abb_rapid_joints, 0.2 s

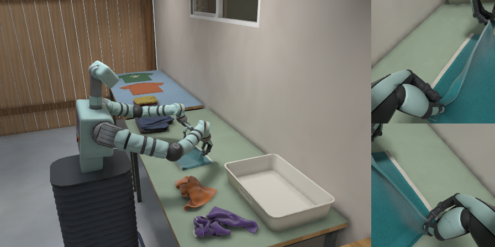R joints 69 35 -48 69 89 -88 55, 612 -112 73, -32 9 -94, 92 26 -29, 0, tips 16 37 103, 18 50 104, 4 35 104. L joints 64 36 -41 75 87 -91 58, 598 120 74, -31 -12 -94, -93 25 28, 1, tips 13 -30 105, 18 -42 105, 3 -44 105. Torso joints 227. Base. Camera -77 -1568 939, 34 86 -38, 93 -38 -3
T_ROB_R: MoveAbsJ [69.4,34.7,-47.6,69.0,89.3,-88.3,54.9], vmax, fine, tool0;
T_ROB_R: g_MoveTo 0.0;
T_ROB_R: Set_thumb [15.8,37.4,103.0];
T_ROB_R: Set_index [18.1,50.4,103.8];
T_ROB_R: Set_middle [3.5,35.1,103.6];
T_ROB_L: MoveAbsJ [64.1,35.7,-41.5,75.4,87.2,-91.4,57.6], vmax, fine, tool0;
T_ROB_L: g_MoveTo 0.5;
T_ROB_L: Set_thumb [13.3,-29.5,105.4];
T_ROB_L: Set_index [18.5,-41.7,105.4];
T_ROB_L: Set_middle [3.2,-43.5,105.0];
Set_torso [227.0];
Set_base [0.0,0.0,0.0];

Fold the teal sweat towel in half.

T_ROB_R: MoveAbsJ [71.2,30.3,-47.6,58.8,88.5,-86.1,48.8], vmax, fine, tool0;
T_ROB_R: Set_thumb [16.6,61.1,89.0];
T_ROB_R: Set_index [16.8,37.2,98.0];
T_ROB_R: Set_middle [5.0,27.5,98.5];
T_ROB_L: MoveAbsJ [65.3,32.6,-41.7,67.4,85.6,-88.7,52.3], vmax, fine, tool0;
T_ROB_L: g_MoveTo 0.0;
T_ROB_L: Set_thumb [17.0,-63.9,87.8];
T_ROB_L: Set_index [14.1,-18.6,92.6];
T_ROB_L: Set_middle [4.0,-34.5,99.9];
Set_base [0.0,0.1,0.0];
